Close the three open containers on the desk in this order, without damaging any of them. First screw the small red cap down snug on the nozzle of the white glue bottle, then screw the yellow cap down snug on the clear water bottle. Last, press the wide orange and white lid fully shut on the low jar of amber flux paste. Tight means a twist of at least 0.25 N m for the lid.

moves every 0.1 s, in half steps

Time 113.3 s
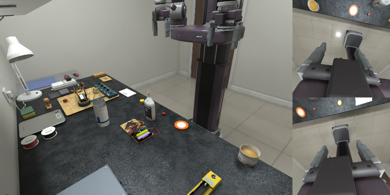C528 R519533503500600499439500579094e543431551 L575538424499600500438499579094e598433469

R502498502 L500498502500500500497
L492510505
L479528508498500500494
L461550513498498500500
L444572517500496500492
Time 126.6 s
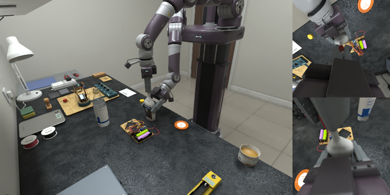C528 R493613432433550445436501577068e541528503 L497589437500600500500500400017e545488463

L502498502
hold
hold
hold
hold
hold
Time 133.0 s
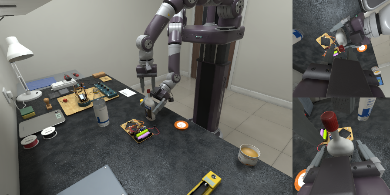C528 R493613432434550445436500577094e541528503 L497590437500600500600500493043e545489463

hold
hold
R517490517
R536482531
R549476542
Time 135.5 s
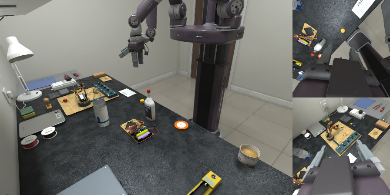C528 R453558516414550499500501600094e517463531 L484569483501600499539500592056e541473490

hold
hold
hold
hold
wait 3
R504498498 L504500496
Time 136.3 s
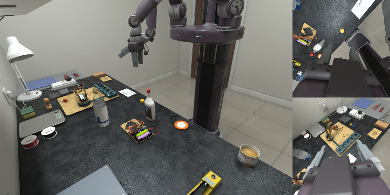C528 R453557516414550500501501600094e517463531 L484569483500600500539500592056e541473490

R506498497
R504498498
hold
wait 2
R502504500 L502502500
R502512500e500516498 L502512500e498516500
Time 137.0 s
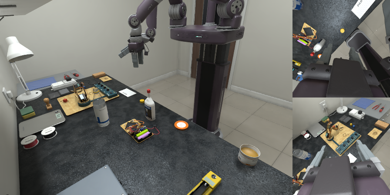C528 R454558516414550500501501600094e517464530 L484570482500600500539500592056e541473490

R504524500e500526500 L502524500e500528500
R504534500e500536498 L504536500e500538500
R502540500e498542496 L502542500e498542500
R502542500e496544496 L502542500e498542500
R502538500e498540498 L502536500e498538500
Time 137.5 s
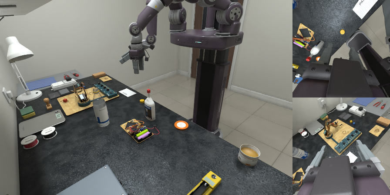C528 R454568516414550500501501600094e517473530 L484580482500600500539500592056e541483490

R502532500e500534500 L504532500e500536500
R504532500e500536500 L504534500e500538500
R504534500e500536500 L502534500e500538500
R502532500e500536500 L502534500e500538500
R502534500e498538500 L502534500e500538500
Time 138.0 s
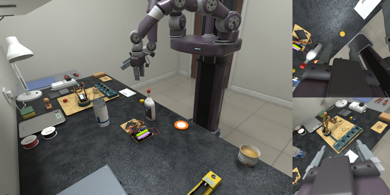C528 R454578516414550500501501600094e517483530 L484590482500600500539500592056e541493490

R502536502e498538500 L502536500e500540500
R502534500e500538500 L502534500e500538500
R502534500e500536500 L502534500e500538500
R502536500e498538498 L502536500e498538500
R502532500e500534498 L502532500e500534500
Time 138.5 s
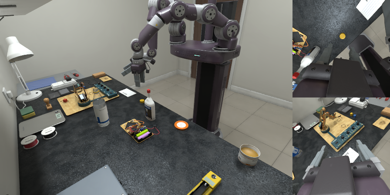C528 R454589516414550500501501600094e517494530 L484601482500600500539500592056e541503490

R502528500e500532500 L502528500e500532500
R504528500e500532500 L502528500e500532500
R504528500e500532500 L504528500e500532500
R502530500e498534500 L502532500e500536500
R502532500e498534500 L502532500e500536500
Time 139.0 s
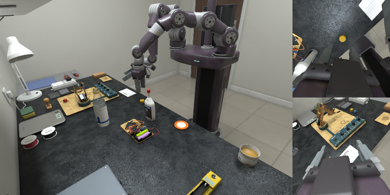C528 R454598516414550500500501600094e517503530 L484609482500600500539500592056e541512490

R502532500e500534500 L502532500e500536500
R502532500e500534500 L502532500e500536500
R502532500e500534500 L502532500e500536500
R502528500e500530502 L502526500e500532500
R502518500e504522504 L502518500e502526500
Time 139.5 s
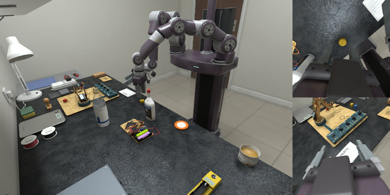C528 R454607516414550500500501600094e517512530 L484619482500600500539500592056e541521490

hold
hold
hold
hold
hold
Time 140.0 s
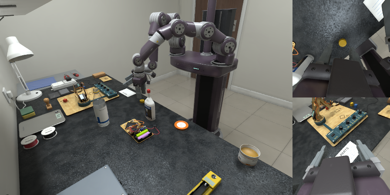C528 R454608516414550500501501600094e518513530 L484620482500600500539500592056e541523490

L504516504
L505530506
L503534506
L502530504
L502524502
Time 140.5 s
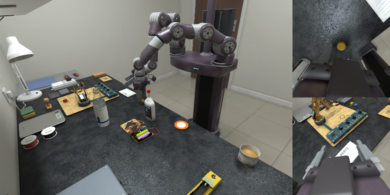C528 R454608516414550500501501600094e518513530 L484627484501600500539500592056e539527490

L502518502
L502512500
L502506500
L502502500
hold
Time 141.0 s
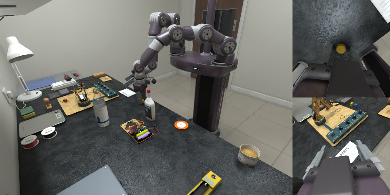C528 R454608516414550500501501600094e518513530 L484630484500600500539500592056e539530490

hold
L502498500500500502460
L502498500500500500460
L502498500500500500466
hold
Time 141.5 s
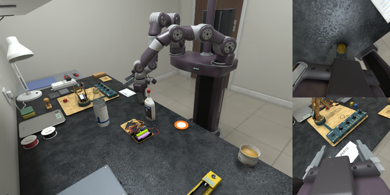C528 R454608516414550500501501600094e518513530 L484630484500600500539500592030e539530490

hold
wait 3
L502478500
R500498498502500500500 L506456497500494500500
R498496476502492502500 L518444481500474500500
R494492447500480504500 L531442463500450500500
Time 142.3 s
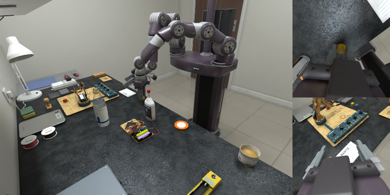C528 R453608514413550498498500600094e518514530 L486623482499600500531501595031e541523490

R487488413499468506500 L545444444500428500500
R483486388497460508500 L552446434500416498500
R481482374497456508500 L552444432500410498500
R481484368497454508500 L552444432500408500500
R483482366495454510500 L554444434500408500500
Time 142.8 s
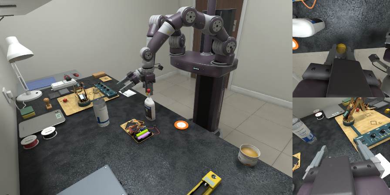C528 R448604483416544467463499593094e516518526 L498607465499600500454500589031e552508481

R485482366493454507500 L554444434500408498500
R485482372493456507500 L552452434500410498500
R485482374491458507500 L552462432500408500500
R489484391494464505500 L549480438500414500500
R491486413494470503500 L543494445500424500500
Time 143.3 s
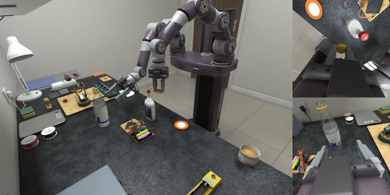C528 R443600448432535436431499573094e511528520 L512596447499600500403499523030e563499473

R495488441494478503500 L531502463500446498500
R497492464496486502500 L520502478498466498500
R499494484 L511502489498482500500
R499494494
R500498500500498500500 L502498500500498500500
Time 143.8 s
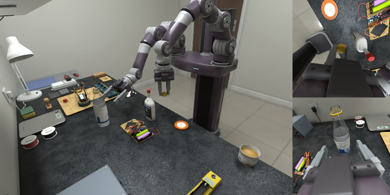C528 R442599438439533428424500565094e510533519 L517597440500600500400500493030e565499470

hold
R502498502
hold
hold
hold
R500498504
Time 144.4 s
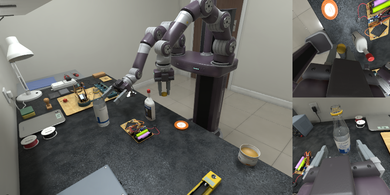C528 R442599438439533428423500564094e509533519 L517597440500600500400500493030e565499470

L500498504
hold
hold
hold
R487504487
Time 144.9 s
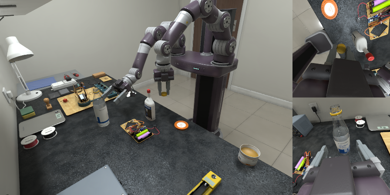C528 R441599438439533428423500564094e509533519 L516597440500600500400500493030e565499470

R472510472
R463512463
R458514456
R463510459
R471506467
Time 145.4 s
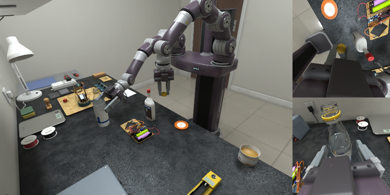C528 R431603427440533428423500564094e505548515 L516597440500600500400500493030e565499470

R478502474
R484500481
R493496489
hold
hold
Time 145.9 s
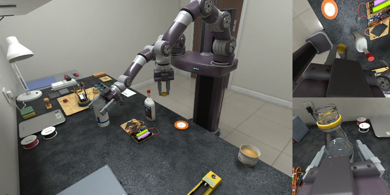C528 R427603423439533428423500564094e504559514 L516597440500600500400500493030e565499470

hold
hold
R502498502500500502460
R502498502500500502460
R504498502500500500460
R502498504500500498480
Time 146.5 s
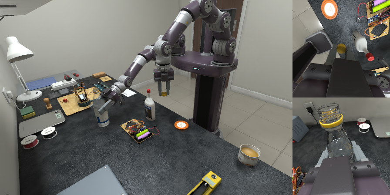C528 R428603423439533428423500564063e505559514 L516597440500600500400500493030e565499470

R502498504
hold
hold
hold
R502494502 L502496502
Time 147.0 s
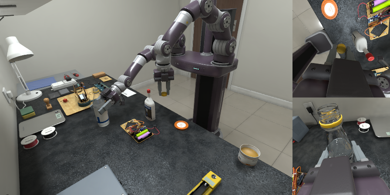C528 R428603423440533427423500564064e504559514 L516597440500600500400500493030e565499470

R502486502e500490500 L502486502e498490500
R502470502e500476500 L502472502e498476498
R502454502e500464500 L502460502e496466498
R504444504e500454500 L502452502e498458498
R504436504e500446500 L502444502e500454500
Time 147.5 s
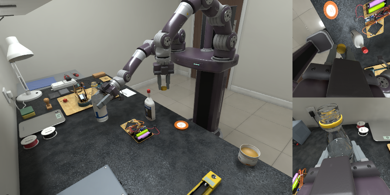C528 R427593423440533428423500564064e504550514 L516587440500600500400500493030e566491471

R504438502e500448500 L502444502e500454500
R504450502e500460500 L502452502e498458498
R502450502e500462500 L502454502e496460498
R502454504e500464500 L502458502e496462498
R504452504e500460500 L502456502e498460498
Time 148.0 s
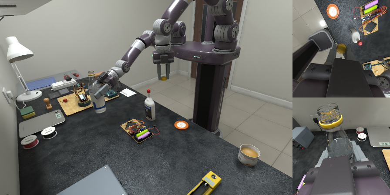C528 R427580423440533428423500564064e504537514 L516574440500600500400500493030e566478471

R504452502e500460500 L502454502e496460498
R504452502e500462500 L502454502e496460498
R504452504e500462500 L502454502e496460498
R504454504e500464500 L502458502e496462498
R502462502e500472500 L502464502e494464496
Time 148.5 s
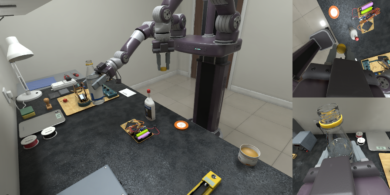C528 R427568423440533428423500564064e504524514 L516562440500600500400500493030e566466471

R504474502e500484500 L502476502e492476495
Re500498500
hold
hold
hold
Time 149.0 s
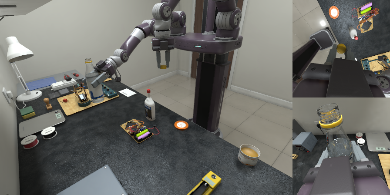C528 R427567423440533428423500564064e505522514 L516561440500600500400500493030e565463471

hold
R519502514
R540512525
R557518537500502502500
R568524546
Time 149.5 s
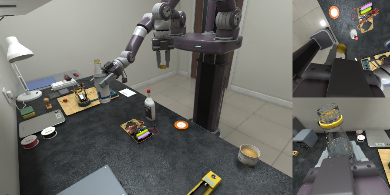C528 R437571429439532428424499565064e507514515 L516561440500600500400500493030e565463471

R572528546500502500500
R573528544
R572528546
R573530544
R572530546
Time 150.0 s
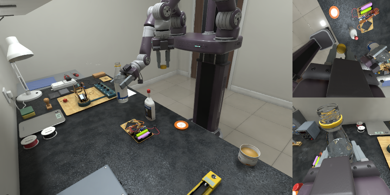C528 R455579440438533428424500565064e515505516 L516560440500600500400500493030e565463471

R572530546 L502496504
R572530546 L493490515498504500500
R573530544e525506490 L479484532498510500500e496500506
R572530546 L461480553500516500500
R572530546498498500500 L448482570500522500500
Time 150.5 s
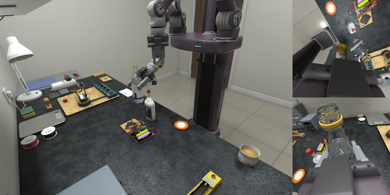C528 R475588453438533428424500565064e523505514 L511558447500600499400500500030e563462474

R571530544 L443500579500524500500
R569530542500496500500 L445518580502524502500
R557528535 L452528566502520502500
R540526525 L464530549500514502500
R523530516 L477526534500508502500
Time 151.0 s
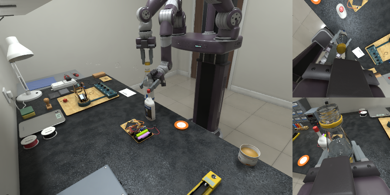C528 R492597463440532427423500563064e530511513 L497563466500600499402500520030e554468483

R510530505 L488518523502506500500
R504526502 L495508512
R504518504
R502508502
R502500502
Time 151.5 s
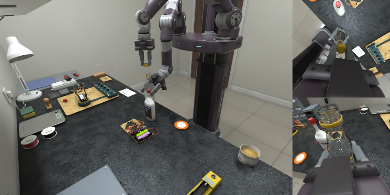C528 R492604463440532427423500563064e531517512 L496565468500600500403500522030e552470484

R502498502
hold
hold
hold
R502498502 L502502502500472502500
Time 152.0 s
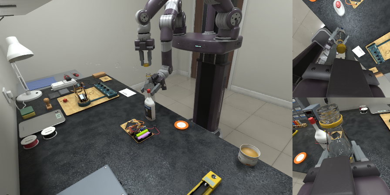C528 R492604463440532427423500563064e530517512 L496565468500600500403500522030e552470484

R502500502 L504508504500442502500
R502500500 L505512506500420500500
L505516506500406500500
L505518506498398502500
L505516506498398502500
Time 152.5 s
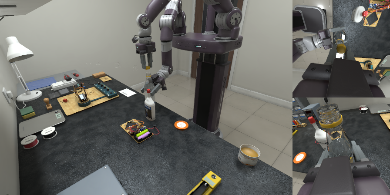C528 R492604463440533427423500563064e531518512 L497570469500600499421500438030e552472484

R502498502 L505516506500402502500
L506514504500412502500
L504510504500432502500
L504506504500456502500
L502502502500476500500
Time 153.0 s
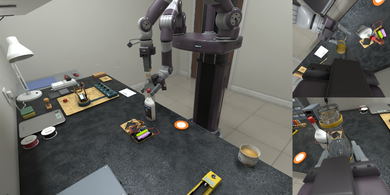C528 R492604463440532427423500563064e531518512 L497573470500600500474500403030e551473484

L502498502500492500500
hold
hold
L502498500
hold
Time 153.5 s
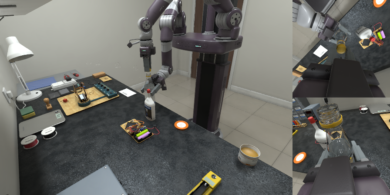C528 R492604463440532427423500563064e531518512 L497573470500600500476500403030e551473484

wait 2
L502500502
L502506502
L504508502
L504510502
L504510502
